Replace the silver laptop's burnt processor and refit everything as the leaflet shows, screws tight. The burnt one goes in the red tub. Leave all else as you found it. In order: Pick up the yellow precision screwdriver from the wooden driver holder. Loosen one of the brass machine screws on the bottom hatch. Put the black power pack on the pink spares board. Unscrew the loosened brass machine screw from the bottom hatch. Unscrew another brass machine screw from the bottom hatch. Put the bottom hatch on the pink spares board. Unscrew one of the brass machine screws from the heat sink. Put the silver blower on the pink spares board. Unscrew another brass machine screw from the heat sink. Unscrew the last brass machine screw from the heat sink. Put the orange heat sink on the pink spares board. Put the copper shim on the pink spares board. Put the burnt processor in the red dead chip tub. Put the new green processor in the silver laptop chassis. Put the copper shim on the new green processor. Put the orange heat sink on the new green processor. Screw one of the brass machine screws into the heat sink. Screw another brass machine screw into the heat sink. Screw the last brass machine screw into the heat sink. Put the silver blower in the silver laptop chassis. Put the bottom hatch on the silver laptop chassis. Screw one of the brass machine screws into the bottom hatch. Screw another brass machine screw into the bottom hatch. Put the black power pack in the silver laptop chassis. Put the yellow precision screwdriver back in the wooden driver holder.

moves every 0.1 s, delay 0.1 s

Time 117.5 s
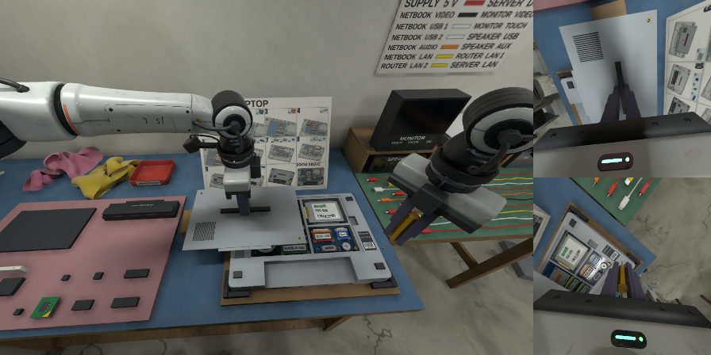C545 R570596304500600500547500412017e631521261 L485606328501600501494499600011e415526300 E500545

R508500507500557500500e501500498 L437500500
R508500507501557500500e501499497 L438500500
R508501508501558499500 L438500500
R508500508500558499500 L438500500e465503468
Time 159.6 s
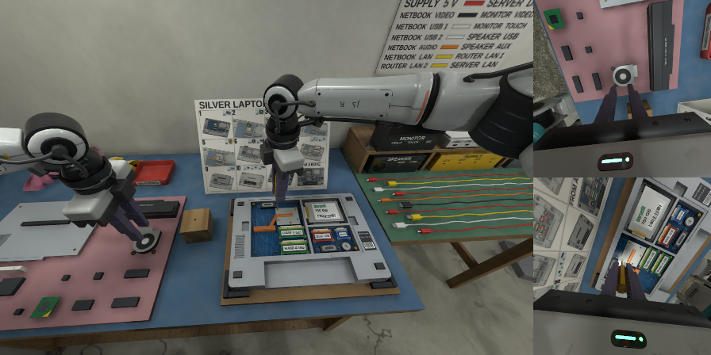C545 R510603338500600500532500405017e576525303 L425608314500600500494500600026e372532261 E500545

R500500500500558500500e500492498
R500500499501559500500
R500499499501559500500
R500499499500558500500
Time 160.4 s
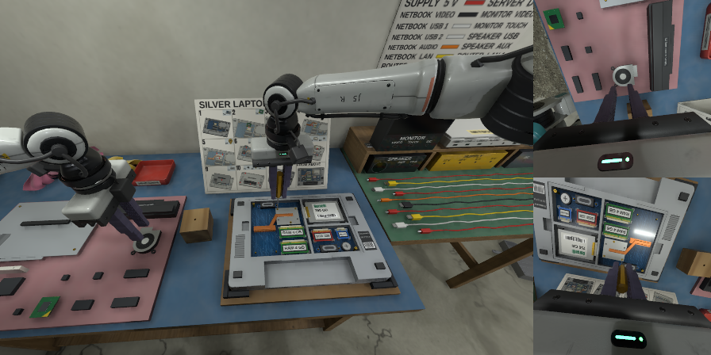C545 R510603338500600500401500488017e574520302 L425608314500600500494500600026e372532261 E500545

R499500500500558500500
R500500500500559500500
R500500500500559500500
R500500500500558500500
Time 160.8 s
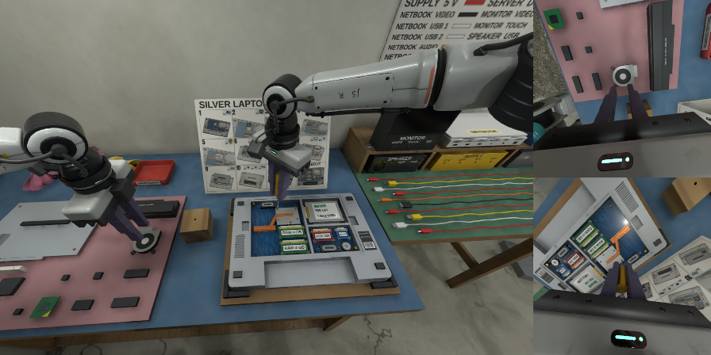C545 R510603338500600500428500569017e573516302 L425608314500600500494500600026e372532261 E500545

R499501501500558500500e492489498
R500502501500554500500
R500504500500534500500
R500505500500508500500
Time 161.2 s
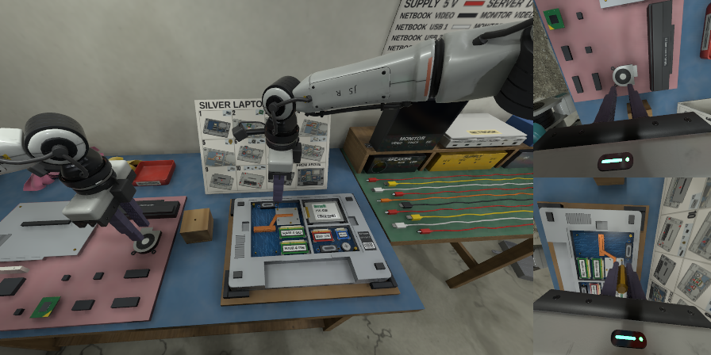C545 R510604338500600500506500600017e570512301 L425608314500600500494500600026e372532261 E500545

R500505500500477500500
R500505500500453500500
R501505500500443500500
R501505500500441500500
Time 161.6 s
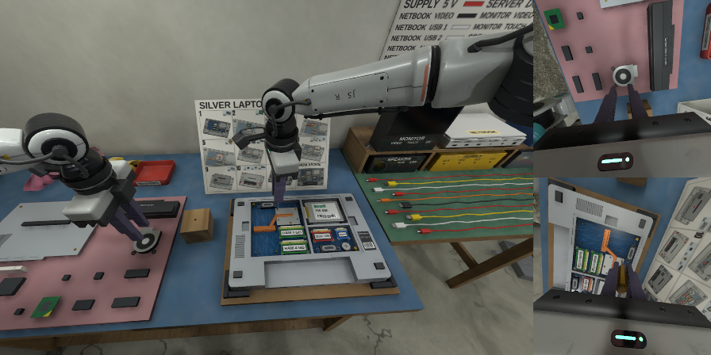C545 R509605338500600500470500595017e570514302 L425608314500600500494500600026e372533261 E500545

R501505500500441500500
R501505500500440500500
R501505501500440500500
R501505501500440501500
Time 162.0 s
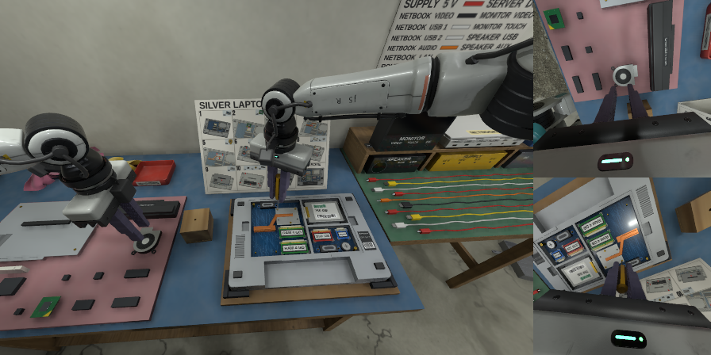C545 R510605338501600500407501537017e572518303 L425608314500600500495500600026e372533261 E500545

R501505501500441501500
R501505501500441501500e503507501
R500505501500440501500
R500505501500440500500
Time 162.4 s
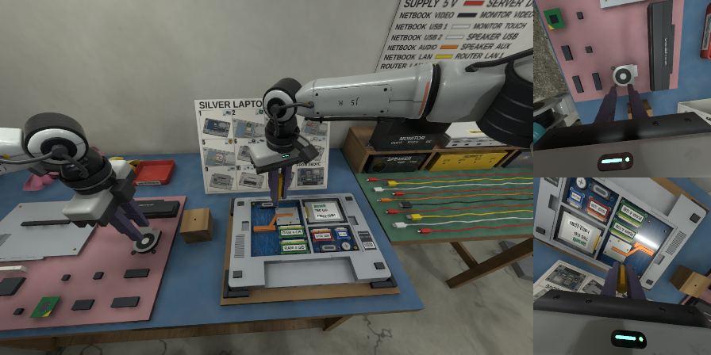C545 R510604338500600500412500452017e574521303 L425608314500600500494500600026e372532261 E500545

R500505501500440500500
R500505501500440501500
R500505501499440501500
R499505501499441501500
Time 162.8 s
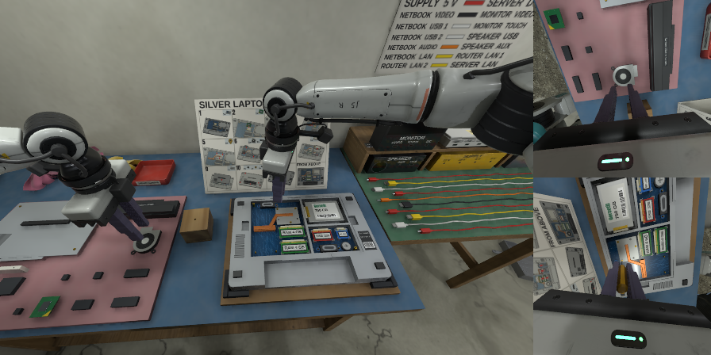C545 R510604338501600500482500402017e575524303 L425608314500600500494500600026e372532261 E500545

R499505501500441501500e501505501
R499505501500440501500
R499505501499440501500
R499505500499440500500
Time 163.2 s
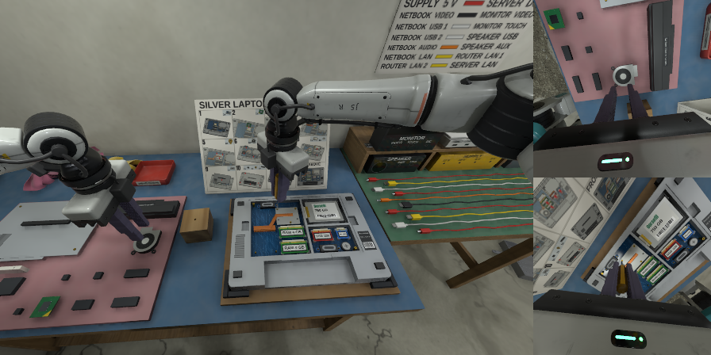C545 R510604339501600500565500424017e575526304 L425608314500600500494500600026e372532261 E500545

R499505500500440500500
R499505500500441501500
R499505500499441501500
R499505500499440500500
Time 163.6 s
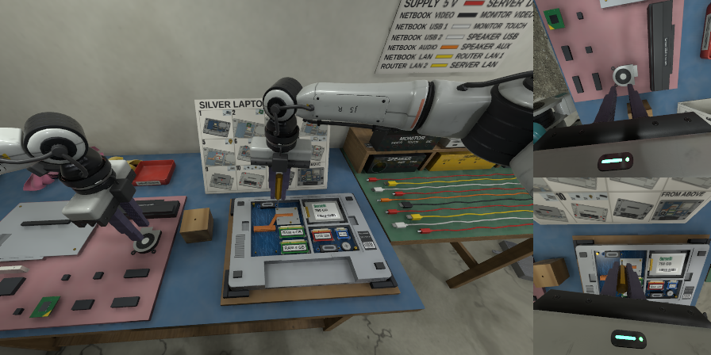C545 R510604339500600500600500501017e576528304 L425608314500600500494500600026e372532261 E500545

R499505499500440500500e501503500
R500505499500445500500
R500505500499465500500
R500505500499487500500
